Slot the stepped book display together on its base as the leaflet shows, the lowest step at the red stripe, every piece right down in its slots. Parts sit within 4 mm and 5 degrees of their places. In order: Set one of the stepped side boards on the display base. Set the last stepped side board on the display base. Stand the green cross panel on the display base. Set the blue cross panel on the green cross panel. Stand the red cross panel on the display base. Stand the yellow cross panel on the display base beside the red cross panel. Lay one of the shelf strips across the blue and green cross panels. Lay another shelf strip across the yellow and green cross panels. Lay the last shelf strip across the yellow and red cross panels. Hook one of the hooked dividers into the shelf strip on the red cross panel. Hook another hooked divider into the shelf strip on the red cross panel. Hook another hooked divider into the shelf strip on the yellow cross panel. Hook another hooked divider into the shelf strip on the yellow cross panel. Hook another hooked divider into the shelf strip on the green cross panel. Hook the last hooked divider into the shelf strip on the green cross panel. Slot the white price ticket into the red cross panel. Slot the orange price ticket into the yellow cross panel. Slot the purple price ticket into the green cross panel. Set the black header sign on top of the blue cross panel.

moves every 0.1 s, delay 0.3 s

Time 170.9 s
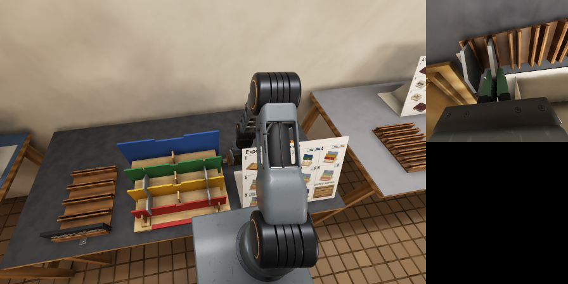C555 R536701368501600495599500516006e536573335

R497459518
R496458525
R496458522
R497457514
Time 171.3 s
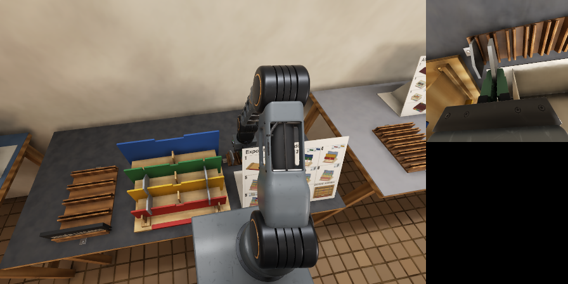C554 R536687370501600495599499516006e536564328

R497454505
R496451499
R494450493
R491451490
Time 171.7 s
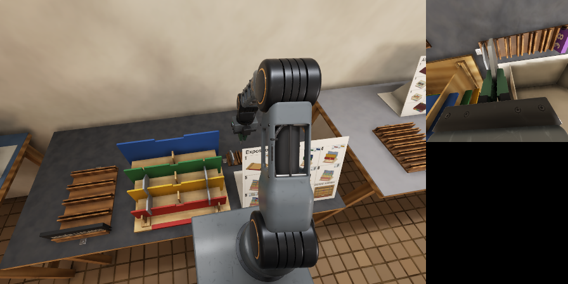C555 R534668379502600495599499516006e536556320

R486453486
R482456482
R478461478
R474465474
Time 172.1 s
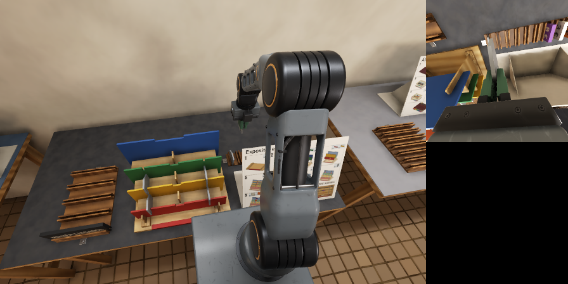C554 R531646376502600495599499516006e534546306

R470471471
R467476468
R465481467
R465484466
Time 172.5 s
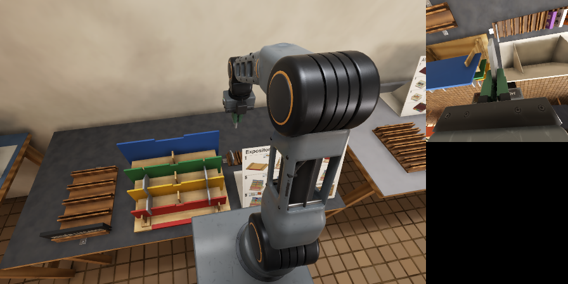C555 R520628365502600495599499516006e533540291

R465488466
R466493467
R472501473
R480510481
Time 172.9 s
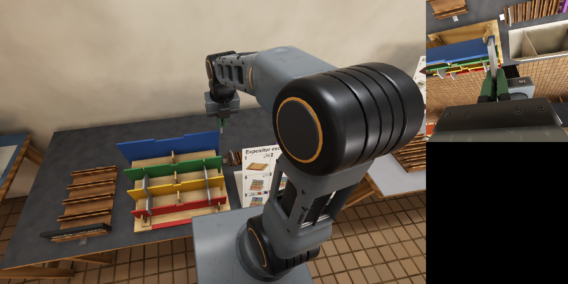C555 R507621352502600495599499516006e533537281

R489523490
R496534497
R499541500
R500542501
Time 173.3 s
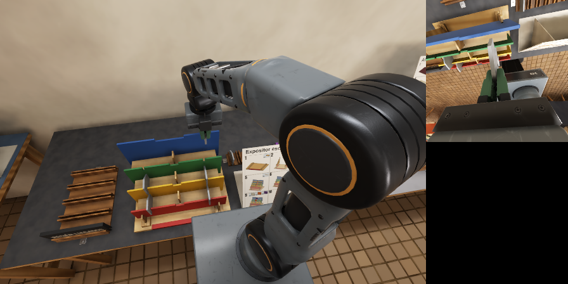C554 R494622340502600495599499516006e532537277

R500534500
R500524500
R500513500
R500505500
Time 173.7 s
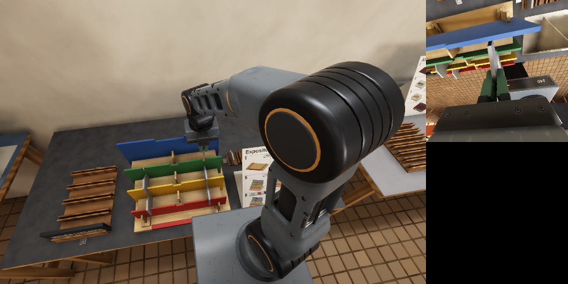C555 R494640340502600494599499516006e527539285

hold
hold
hold
R500502501
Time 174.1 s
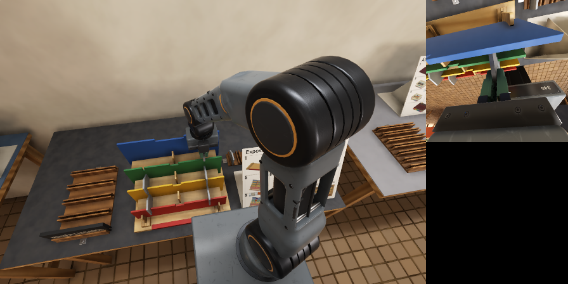C555 R494645340502600495599499516006e526539287

R500504502
R500507502
R500508501500500501500
R500509500
R500511500
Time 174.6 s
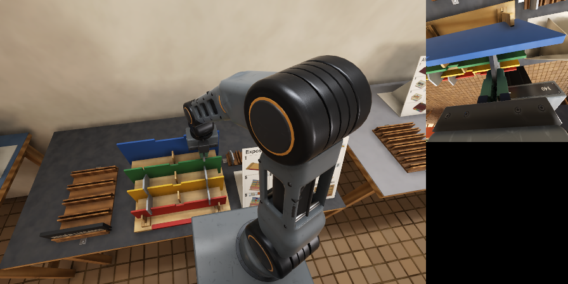C554 R494645340502600495599499516006e526539288

R500512500
R500512500
R500512500
R500510500
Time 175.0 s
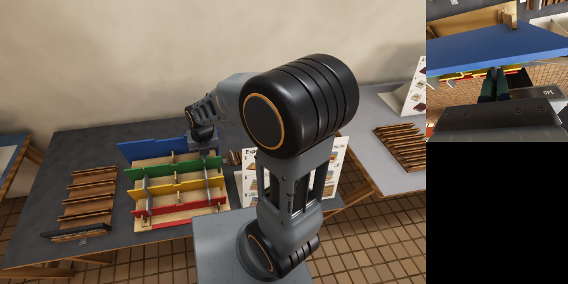C555 R494650340501600495599500516006e524541291

R500505500
hold
hold
R500502500500500500516
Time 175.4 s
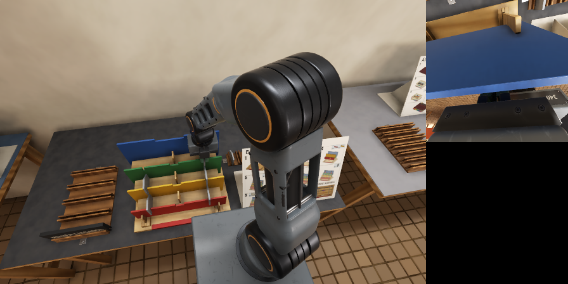C554 R494655341501600495599500516006e522542294

hold
hold
hold
hold
hold
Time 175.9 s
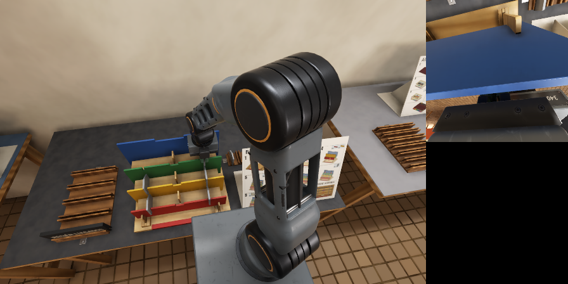C554 R494655340501600495599500516012e522542294

R500494500
R500485500
R501473500
R502462501
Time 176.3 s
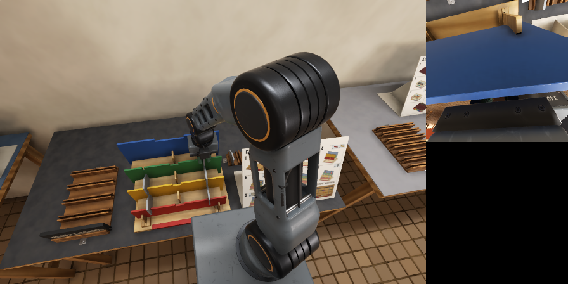C555 R494654340501600495599500516022e523542293

R506459506
R513464512
R522474520
R531484528499500499500
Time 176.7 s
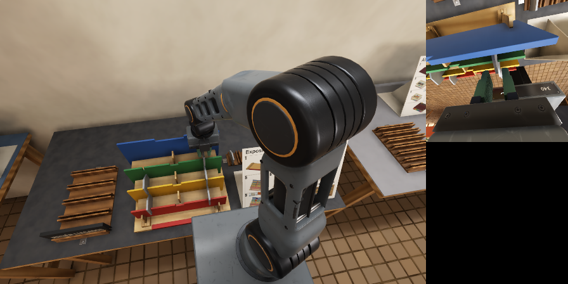C554 R495639342501600495599500516022e528538285

R536493534
R538501536
R536506533
R531509527
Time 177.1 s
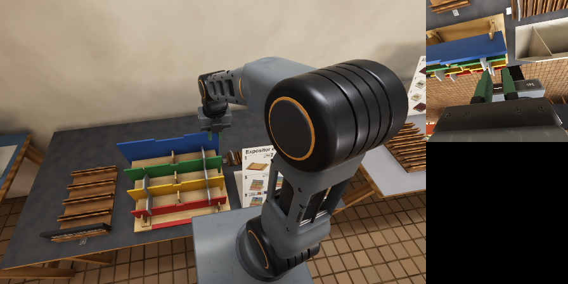C554 R507631353501600494599500516022e531538286

R524517520
R518528511
R513537505
R511542502
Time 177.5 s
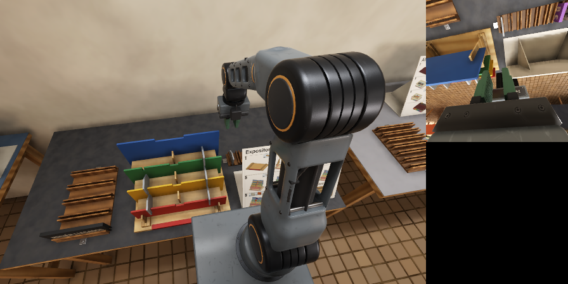C555 R520634364501600494599500516022e532540294

R508546501
R504550501
R501553501
R500553500
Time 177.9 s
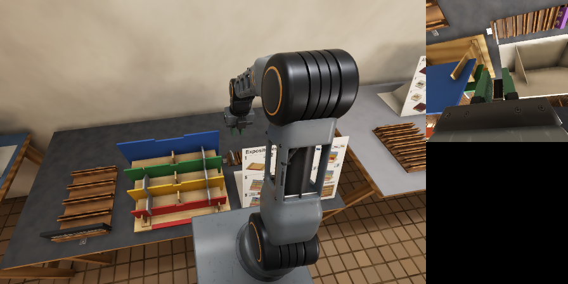C554 R526654366501600494599500516022e533546307

R500552500
R500549500
R500541500
R500530500
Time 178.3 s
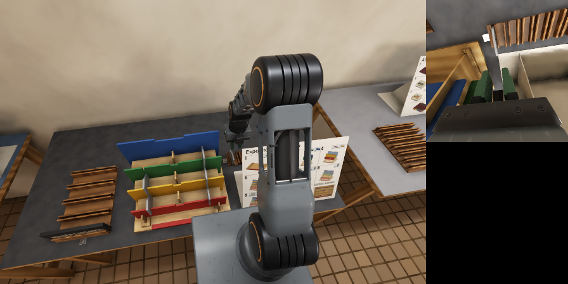C554 R526677366501600494599500516022e531557321

R500519500
R500509500
R500503500
hold
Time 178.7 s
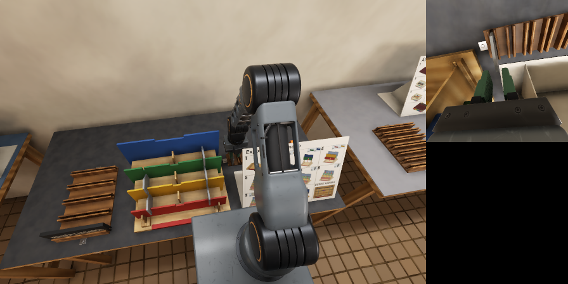C555 R526692366501600494599500517022e530566330

hold
hold
R500509500
R500519500500501500500
R500522500
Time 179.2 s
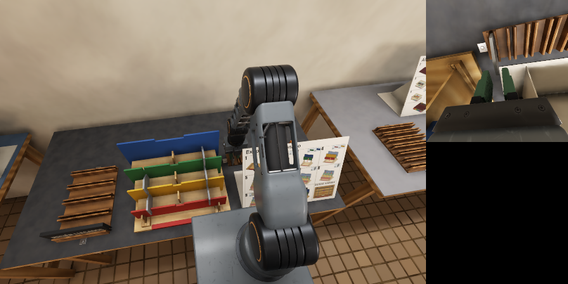C555 R526692366501600494599500517022e530567330

R500518500
R500510500
hold
R500500500
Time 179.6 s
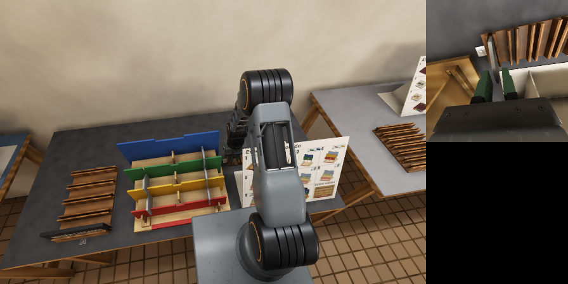C555 R526700366501600494599500516022e530573334

R500500500500500500478
hold
hold
hold
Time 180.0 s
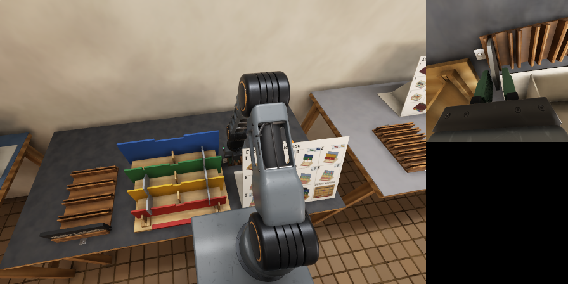C554 R526702366501600494599500516022e530574335

hold
hold
R500498500
R500490500
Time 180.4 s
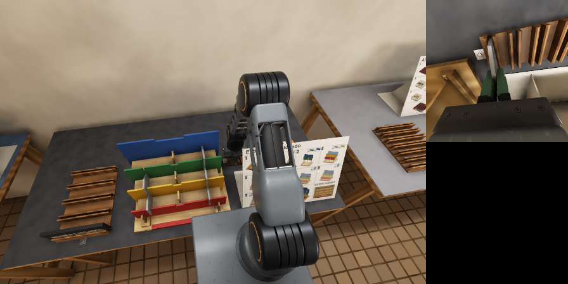C555 R526702366501600494599500516006e530574335

R500479500
R500466499
R500456500
R500449500
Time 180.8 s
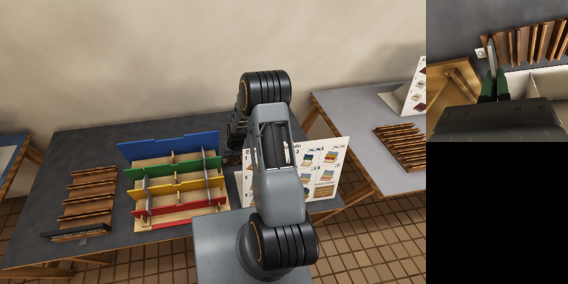C555 R526697366501600494599500516006e530570332

R500447499
R500447499
R500446500
R500446500
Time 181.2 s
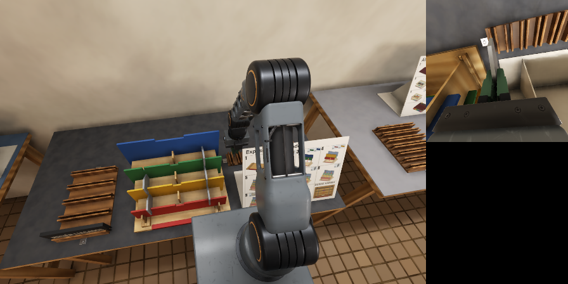C555 R526678366501600495599500516006e531559324

R499447500
R493451499
R486454498
R485455498
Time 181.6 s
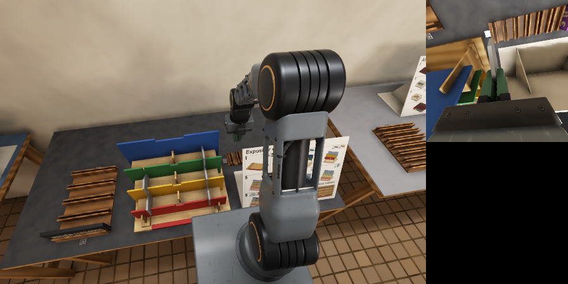C554 R526652366501600495599500516006e533545305

R486457496
R479462492
R470468488
R461476484
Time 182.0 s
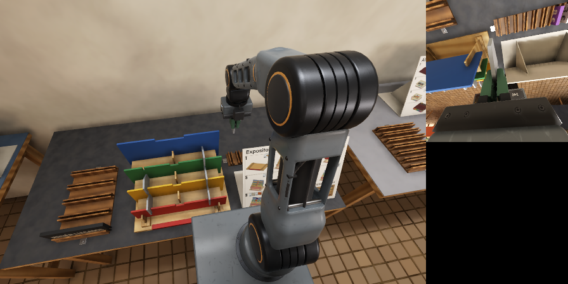C555 R520631365501600495599499516006e533541294

R455483481
R451488480
R450493480500499501500
R450496479
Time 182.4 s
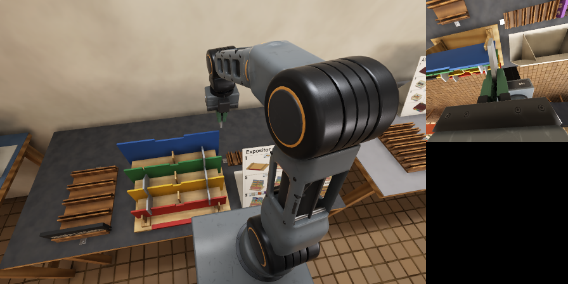C554 R504620358502600495599499515006e531539287

R450498479
R450499479
R450500480
R450501480
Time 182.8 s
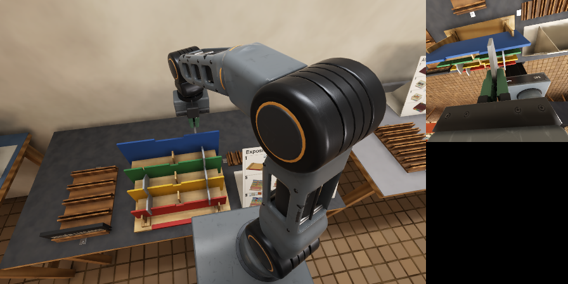C554 R482617349502600495599499516006e526539285

R449502479
R449504479
R451505480
R458508483
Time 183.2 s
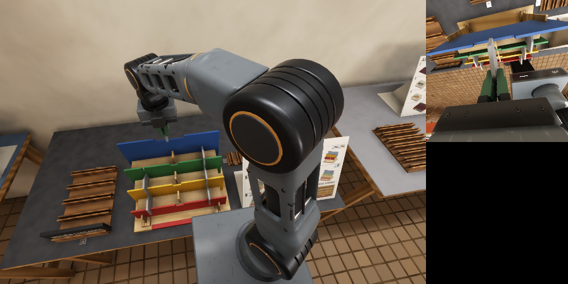C554 R462617341502600495599499516006e520540286

R466512487
R479522492
R491531497
R498540500
